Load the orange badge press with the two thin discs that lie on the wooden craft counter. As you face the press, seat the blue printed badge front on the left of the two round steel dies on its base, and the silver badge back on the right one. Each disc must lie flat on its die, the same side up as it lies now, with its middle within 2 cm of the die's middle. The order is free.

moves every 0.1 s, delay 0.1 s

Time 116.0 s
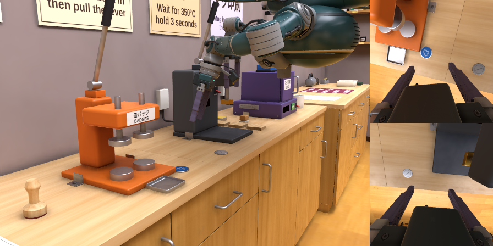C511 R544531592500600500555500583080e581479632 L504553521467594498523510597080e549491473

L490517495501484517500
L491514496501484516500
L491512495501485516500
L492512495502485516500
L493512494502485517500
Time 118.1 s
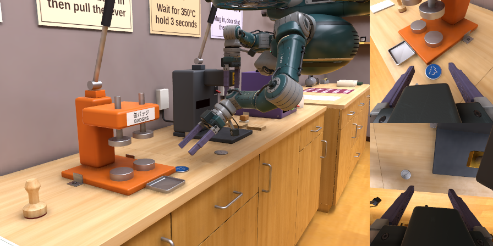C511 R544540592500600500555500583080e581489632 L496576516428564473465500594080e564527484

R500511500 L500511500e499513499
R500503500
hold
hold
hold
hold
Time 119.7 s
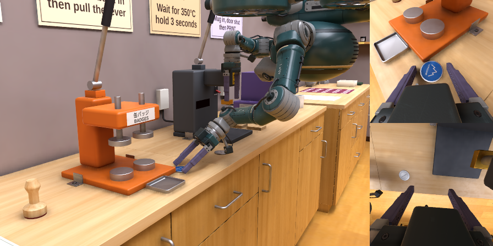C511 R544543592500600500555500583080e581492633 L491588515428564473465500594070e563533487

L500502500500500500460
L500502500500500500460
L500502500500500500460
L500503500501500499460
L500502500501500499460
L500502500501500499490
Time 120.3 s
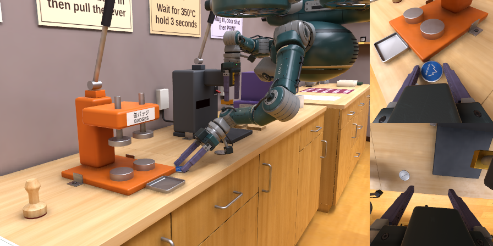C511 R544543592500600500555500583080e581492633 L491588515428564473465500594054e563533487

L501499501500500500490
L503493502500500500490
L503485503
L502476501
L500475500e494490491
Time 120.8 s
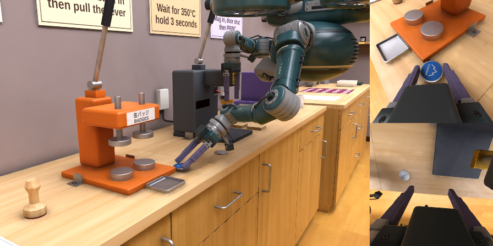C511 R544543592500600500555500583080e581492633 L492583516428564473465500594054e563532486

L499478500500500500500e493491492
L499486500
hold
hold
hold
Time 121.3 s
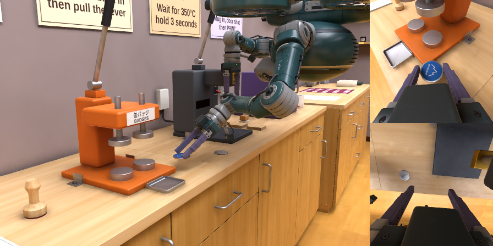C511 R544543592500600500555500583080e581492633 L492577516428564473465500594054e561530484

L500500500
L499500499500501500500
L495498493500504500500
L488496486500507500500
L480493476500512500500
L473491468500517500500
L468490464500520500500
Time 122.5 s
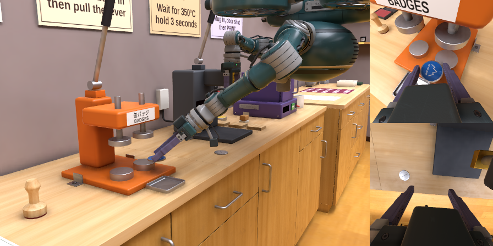C511 R544543592500600500555500583080e581492633 L471572494424565507510500600054e555500468

L474500479500515500500
L481501489500508500500
L486503495500504500500
L486503496500503500500
L486503496500504500500
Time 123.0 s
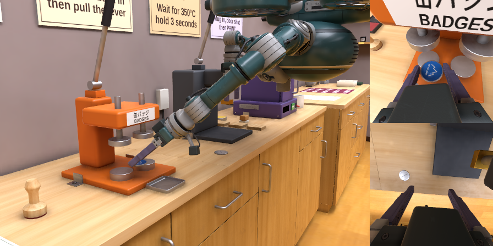C511 R544543592500600500555500583080e581492633 L460573486427564522528500596054e546499473

L485504497500503500500
L482508502500502500500
L479510506
L482511507
L488511505500500500514
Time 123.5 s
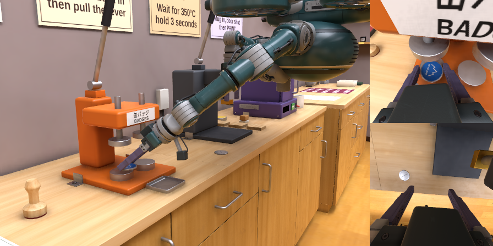C511 R544543592500600500555500583080e581492632 L452576486428564525532500595054e540507481

L494508503
hold
hold
hold
hold
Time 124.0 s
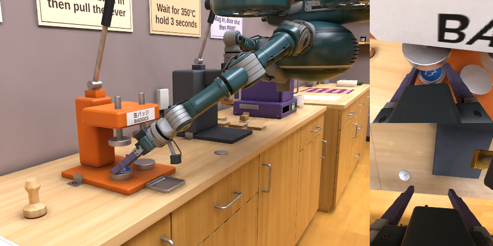C511 R544543592500600500555500583080e581492633 L450578488428564525532499595067e539510484

hold
hold
hold
L508494497500500500512
L516490495
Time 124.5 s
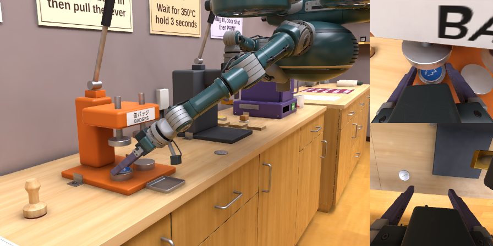C511 R544543592500600500555500583080e581492633 L450578487427564525532500595068e539509483

L520489495
L518492501
L516494504
L515495504500501500500
L515495503
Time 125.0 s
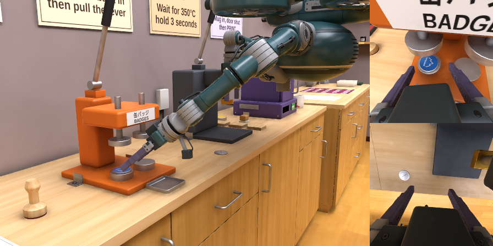C511 R544543592500600500555500583080e581492633 L458574487428564525532500595080e545500474

L515495503
L517496506500502500500
L525499518500503500500
L534501530500504500500
L540502540500505500500
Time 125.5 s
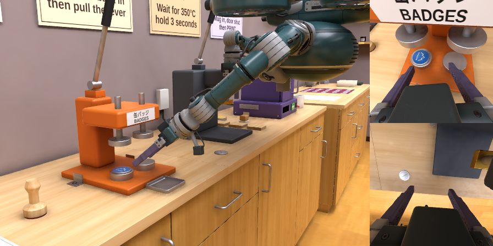C511 R544543592500600500555500583080e581492633 L469573493429565527535500594080e553498469

L542502544500505501500
L542502547500506501500
L544503548501506500500
L544504548501506500500
L544504548501506500500
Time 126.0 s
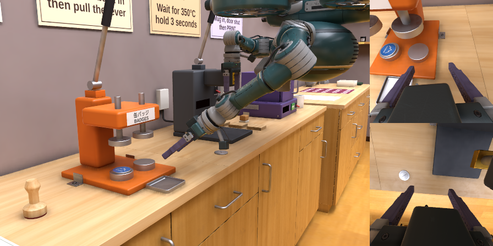C511 R544543592500600500555500583080e581492632 L490574514431564533543500590080e567504466

L543504548500506500500
L543504548500506499500
L544505548501506499500
L544505547501506500500e518524512
L544505547500506500500e519526515
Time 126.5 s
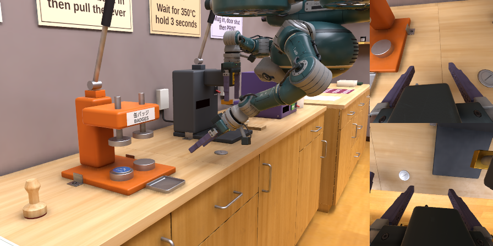C511 R544543592500600500555500583080e581492632 L511576536434564539551500586080e578516469

L544504547500506500500e520527518
L542503546501506499500
L540503543501506499500
L532503536500505500500
L524502526500504500500
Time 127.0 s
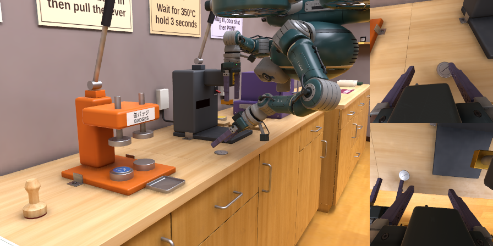C511 R544543592500600500555500583080e581492632 L530577556437564544558500582080e588528479

L513502514
hold
hold
L500500500
hold
L499502501500500500486
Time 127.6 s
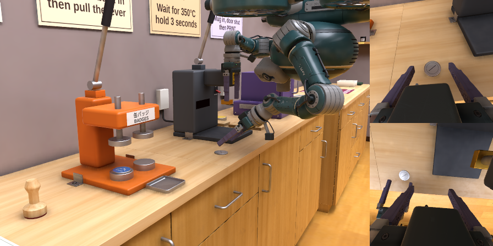C511 R544543592500600500555500583080e581492633 L533578560438564545559500580080e591530481

L495508504
L491514507
L490518508
L492519506
L495517504
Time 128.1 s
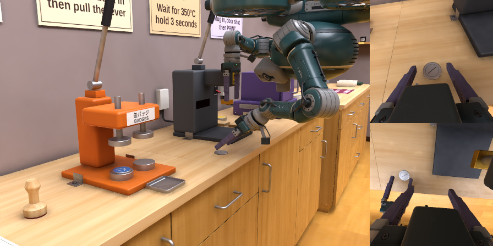C511 R544543592500600500555500583080e581492632 L530584562438564545559500580066e589533485

L497513502
L499508501
L500505500
hold
hold
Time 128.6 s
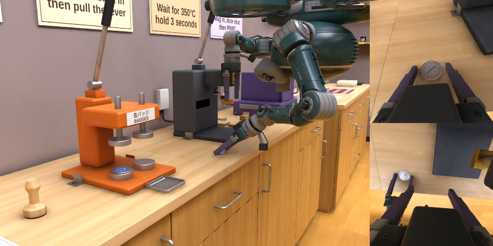C511 R544543592500600500555500583080e581492632 L529588563438564546560500580066e589535487

hold
L500501500500499500460
L500501500500499500460
L500501500500500500460
hold
L500501500500500499460
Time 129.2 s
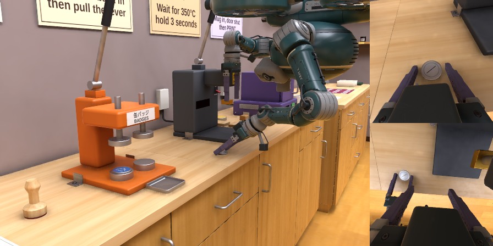C511 R544543592500600500555500583080e581492633 L529588563438564546559500580055e589535487

L500501500500500499460
L500501500500500500490
L500501500500500500490
L499499499500500500490
L498494498
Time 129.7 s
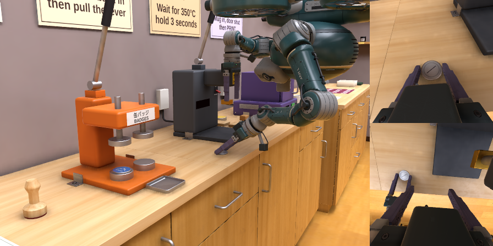C511 R544543592500600500555500583080e581492633 L529588563438564546559500581050e589534487

L497487497
L496480496
L496478495
L496481496
L497487497e492495494
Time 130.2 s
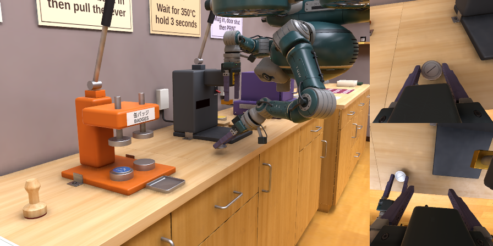C511 R544543592500600500555500583080e581492633 L528580561438564546560500580050e586532483

hold
hold
L500500500
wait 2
L495499494500499500500
L488498487500498500500
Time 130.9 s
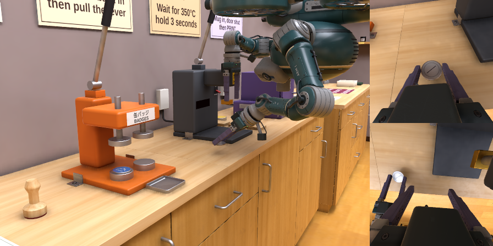C511 R544543592500600500555500583080e581492633 L527578561438564546559500580050e584531482

L478497475500496500500
L469496466499494500500
L463495459499493500500
L459495456500493500500
L458495455500493500500
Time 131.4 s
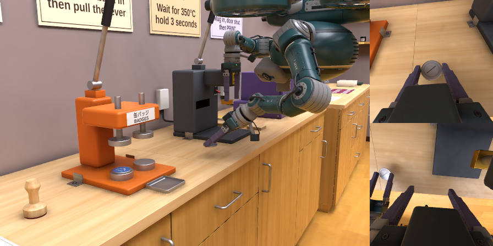C511 R544543592500600500555500583080e581492633 L514576547435564541553500585050e577523474

L458494454500492500500e481474484
L459494454499492501500e482475487
L459494454499492501500
L459495454499493500500
L459495455500493500500
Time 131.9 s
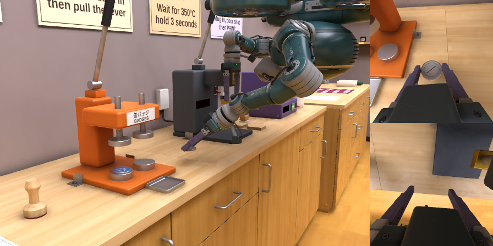C511 R544543592500600500555500583080e581492633 L494574526431564533543500590050e568511468

L459495455500492500500
L460495456500492500500
L460499466500494500500
L460504479500496500500
L464508494
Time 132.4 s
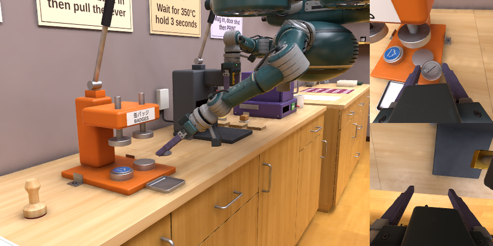C511 R544543592500600500555500583080e581492633 L475573508428565526533499594050e557504469

L470510502499498500500
L480512504
L488512504499500500514
L495509502
hold
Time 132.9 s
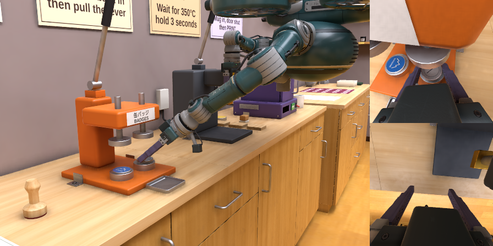C511 R544543592500600500555500583080e581492632 L464577508427564524532500595051e549508475

hold
hold
hold
L509496499501500500516
L518490497
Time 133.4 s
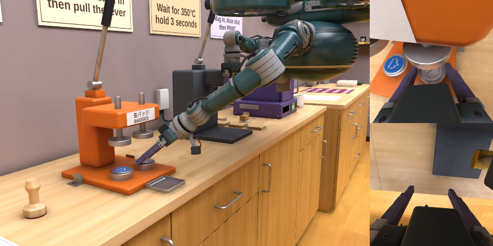C511 R544543592500600500555500583080e581492633 L464577508428564524532500595073e549507474

L527485495
L530482496
L533481497e536496485
L538479501e546502487
L542477505e553508491
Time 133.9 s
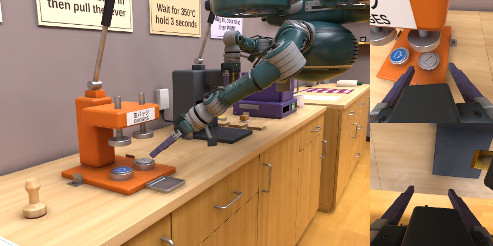C511 R544543592500600500555500583080e581492633 L479569506428565525532499595080e564504466

L538479507e546507496
L528484506e535506499
L515491504
hold
L501500501
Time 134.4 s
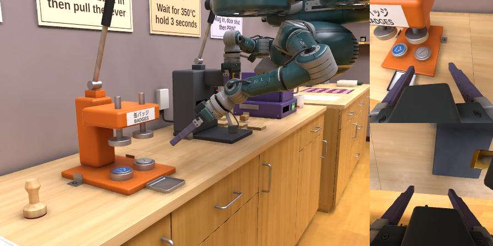C511 R544543592500600500555500583080e581492633 L491563508428564525532500595080e578506465

hold
hold
hold
hold
hold
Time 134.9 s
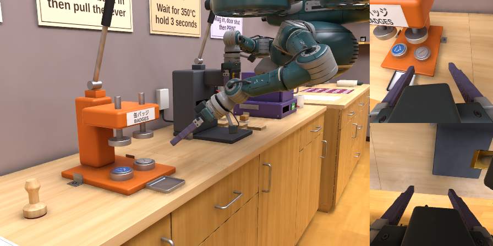C511 R544543592500600500555500583080e581492633 L491563509428564525532499595080e578506465

hold
hold
hold
hold
hold
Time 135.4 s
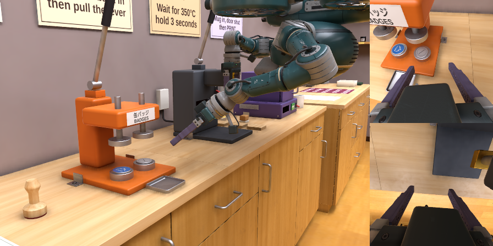C511 R544543592500600500555500583080e581492633 L491563509428564525532499595080e578506465

done
